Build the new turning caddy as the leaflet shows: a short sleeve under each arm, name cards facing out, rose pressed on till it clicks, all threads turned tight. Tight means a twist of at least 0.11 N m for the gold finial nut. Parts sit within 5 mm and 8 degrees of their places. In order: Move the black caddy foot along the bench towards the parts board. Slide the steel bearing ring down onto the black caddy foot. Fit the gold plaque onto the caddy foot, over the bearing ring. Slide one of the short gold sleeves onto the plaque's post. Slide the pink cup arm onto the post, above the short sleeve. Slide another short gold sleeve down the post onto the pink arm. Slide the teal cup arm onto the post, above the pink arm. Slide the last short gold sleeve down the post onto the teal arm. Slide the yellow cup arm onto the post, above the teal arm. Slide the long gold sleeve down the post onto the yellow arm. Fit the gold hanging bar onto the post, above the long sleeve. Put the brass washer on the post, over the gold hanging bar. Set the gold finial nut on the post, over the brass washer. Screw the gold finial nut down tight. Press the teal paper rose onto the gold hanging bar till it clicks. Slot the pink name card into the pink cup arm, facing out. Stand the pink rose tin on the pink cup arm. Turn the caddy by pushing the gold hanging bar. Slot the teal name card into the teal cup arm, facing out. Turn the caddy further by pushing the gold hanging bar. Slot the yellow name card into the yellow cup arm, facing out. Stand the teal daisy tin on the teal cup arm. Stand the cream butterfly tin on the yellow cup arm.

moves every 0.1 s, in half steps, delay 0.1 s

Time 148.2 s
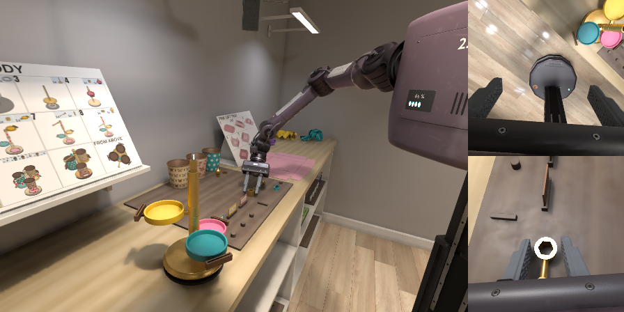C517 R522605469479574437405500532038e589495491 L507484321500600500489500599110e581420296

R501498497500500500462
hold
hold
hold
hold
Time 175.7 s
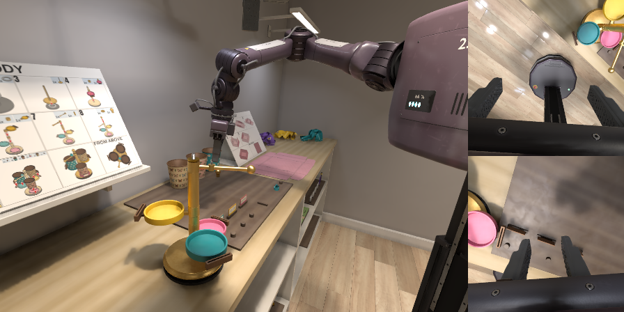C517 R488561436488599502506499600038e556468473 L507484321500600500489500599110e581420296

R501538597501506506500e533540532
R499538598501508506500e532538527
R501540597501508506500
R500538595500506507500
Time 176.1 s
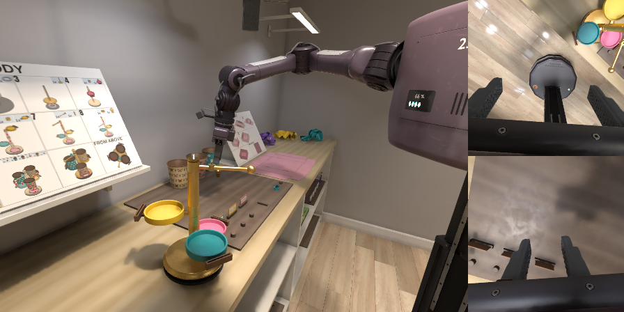C517 R488570459484599503511499599038e565477482 L507484321500600500489500599110e581420296

R499538598501506506500e520526514
R499540598501506506500
R501540597501506506500
R501538597501506506500
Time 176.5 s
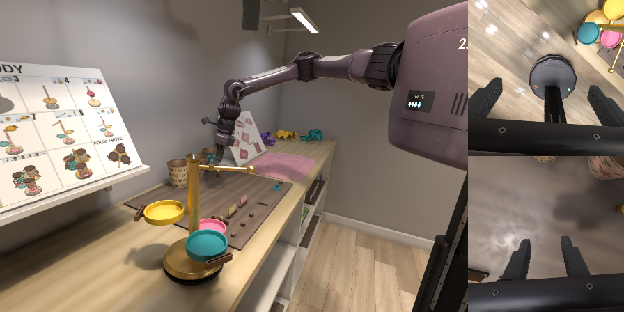C517 R487580481480598504516499599038e570483485 L507484321500600500489500599110e581420296

R501536597501506506500
R499536598501506506500
R500536591500506507500
R503532580501506506500
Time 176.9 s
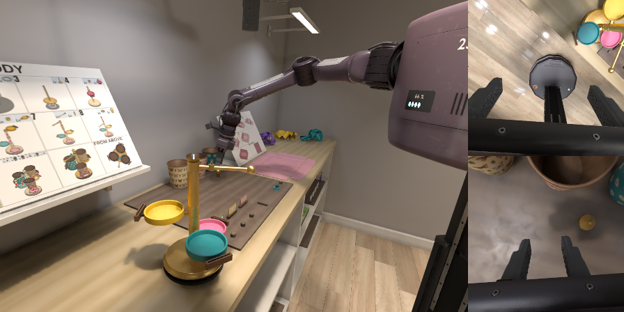C517 R487589503477597505520500598038e569487485 L507484321500600500489500599110e581420296

R502522559503504505500
R501512537
R501504518501502502500
hold
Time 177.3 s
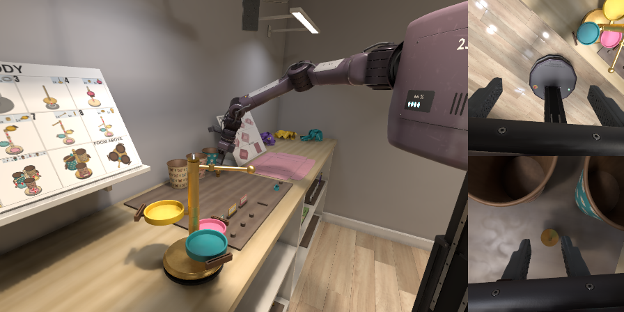C517 R487595518474596506523500597038e565491483 L507484321500600500489500599110e581420296

hold
hold
R503498498
R502502499
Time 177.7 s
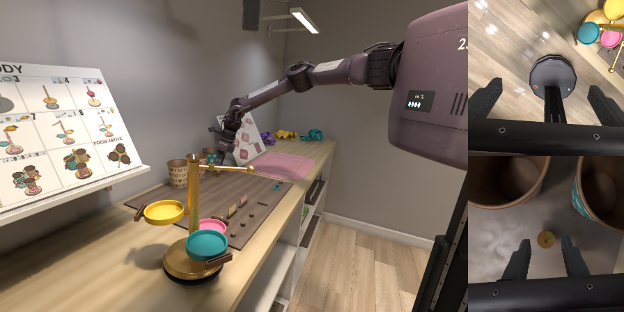C517 R486595518473596507524500597038e565492482 L507484321500600500489500599110e581420296

R501510497
R501522497
R499532498
R499532498
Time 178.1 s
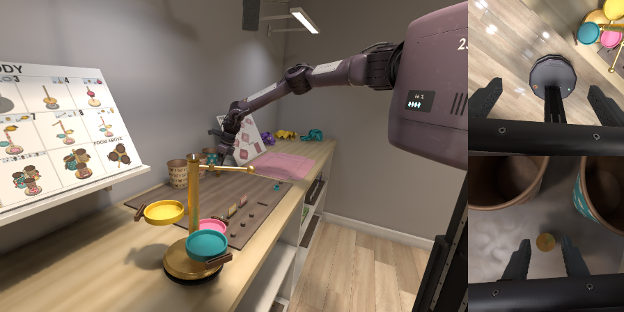C517 R486599519474596507524500597038e563493481 L507484321500600500489500599110e581420296

R499524498
R501514497499500503500
hold
hold
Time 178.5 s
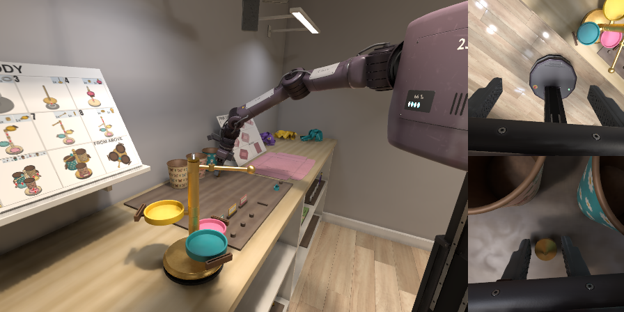C517 R485605519473596506524501597038e561498479 L507484321500600500489500599110e581420296

hold
hold
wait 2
R502494496
hold
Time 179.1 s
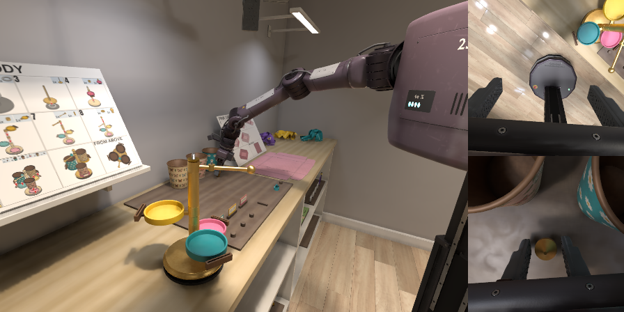C517 R485605519473596506524501597038e561498479 L507484321500600500489500599110e581420296

hold
hold
R503496498500500500462
hold
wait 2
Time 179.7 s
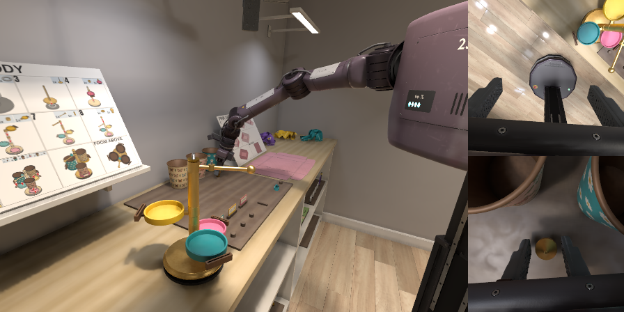C517 R485604519473596506524501597038e561498479 L507484321500600500489500599110e581420296

hold
hold
R503490498
R503480498
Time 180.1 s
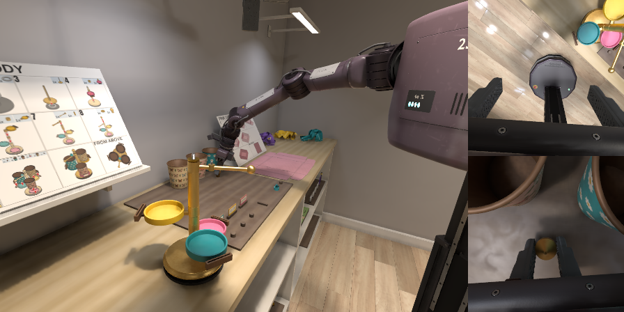C517 R485604519473596506524501597025e561498479 L507484321500600500489500599110e581420296

R504462495
R504440491
R502430471
R503432445
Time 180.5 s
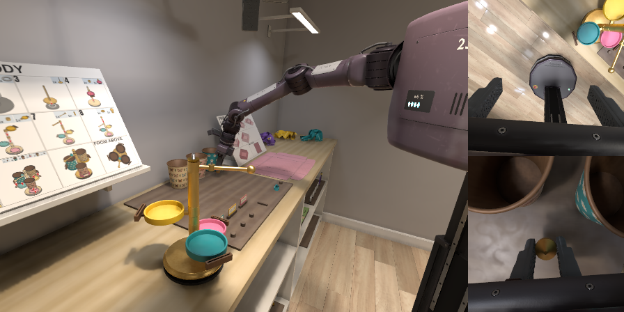C517 R485599518473596506524501597025e564493482 L507484321500600500489500599110e581420296

R503438422
R502444408
R502448404499498498500
R502448404
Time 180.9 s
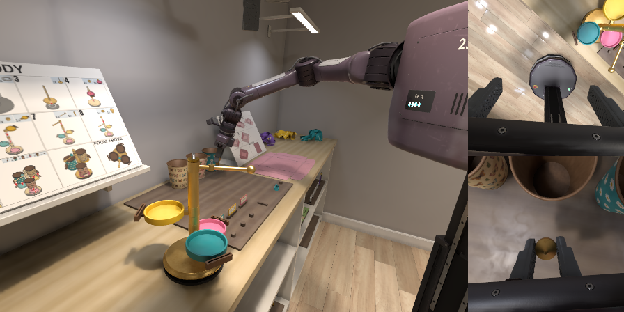C517 R485584505472596506524500597025e573486487 L507484321500600500489500599110e581420296

R501448402500498500500
R502448401
R503448403
R501448402
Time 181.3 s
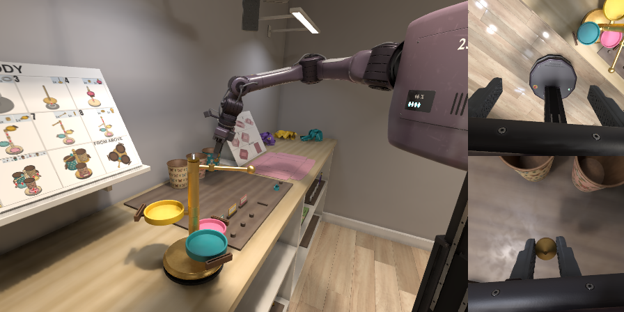C517 R485572481472596506522500598025e575484488 L507484321500600500489500599110e581420296

R501448402499498498500e470478485
R501448402
R501448402
R503448403500498500500
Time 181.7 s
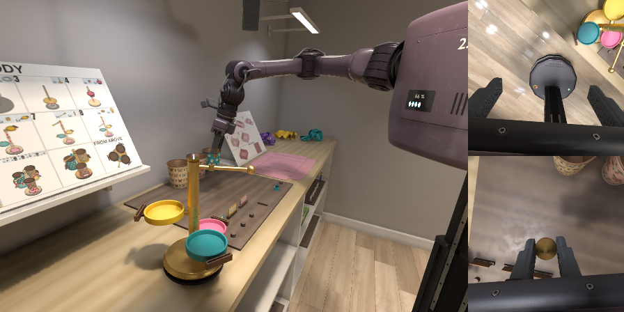C517 R485560460473596505521501598025e571480485 L507484321500600500489500599110e581420296

R502446404
R502448404e450464462
R502448401e449444453
R502446401500498500500e454430446
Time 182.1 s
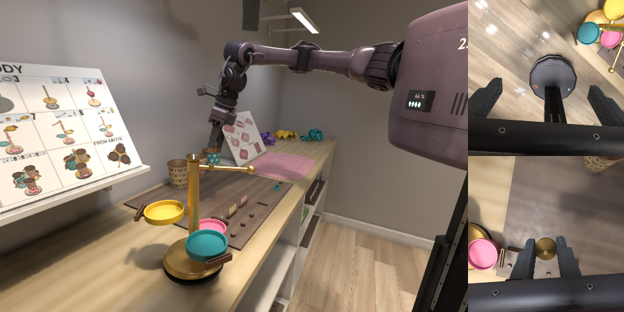C517 R485549438473596505521500598025e562475479 L507484321500600500489500599110e581420296

R502448401e459426438
R502448404e462430432
R502450404e466434427
R502454401500498500500e467448424
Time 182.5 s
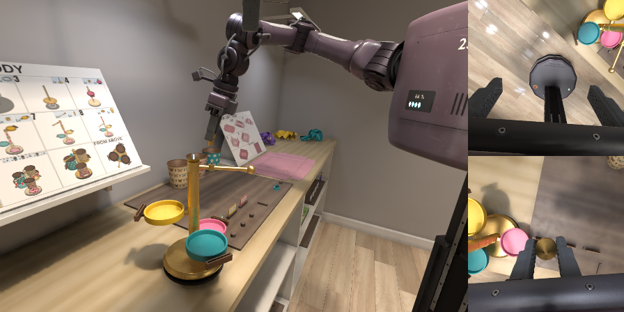C517 R485538417473596505520500598025e553459466 L507484321500600500489500599110e581420296

R502464397e465464421
R500476393e467464413
R499488399e472472412
R500496409e474490425
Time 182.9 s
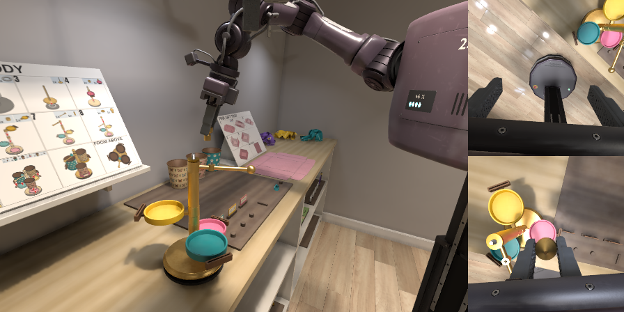C517 R485530394473596506519500598025e546448449 L507484321500600500489500599110e581420296

R502502432e478502443
R501502458e485504462
R502502480e491504480
R503500494e495502491
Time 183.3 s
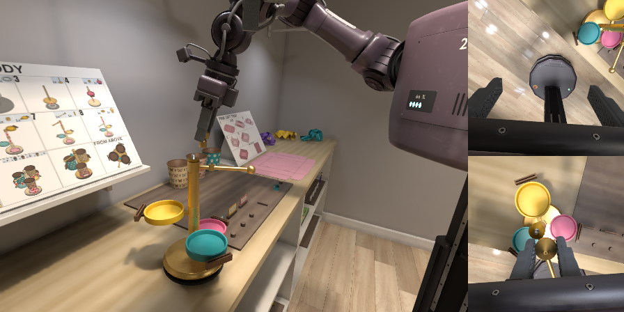C517 R484530378473596506519500598025e542447436 L507484320500600500489500599110e581420296

hold
hold
hold
hold
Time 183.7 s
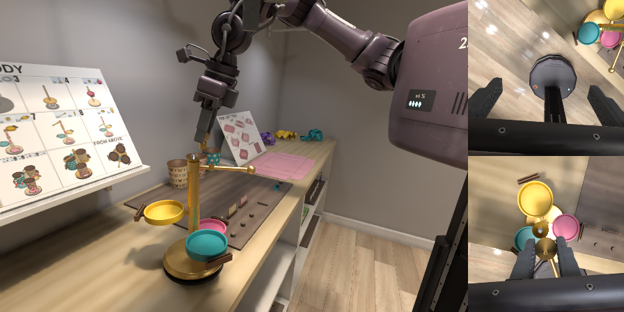C517 R484531378473596505519500598025e542447435 L507484321500600500489500599110e581420296

hold
hold
R502500503
hold
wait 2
